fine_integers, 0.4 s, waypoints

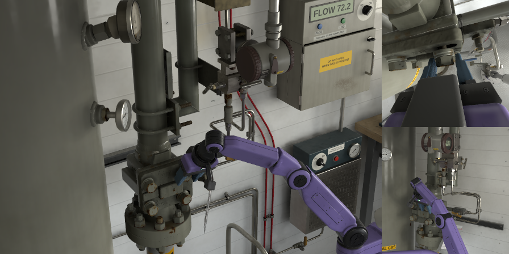R 579 191 1312, 48 -36 -80, -70 -70 -10, 43. Camera 150 1709 2285, 23 -86 -46, -97 -25 -3
57933,19118,131152,26127,-11301,9182,4292

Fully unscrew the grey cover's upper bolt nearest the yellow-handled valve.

58046,19379,131361,28622,-14936,12455,4292
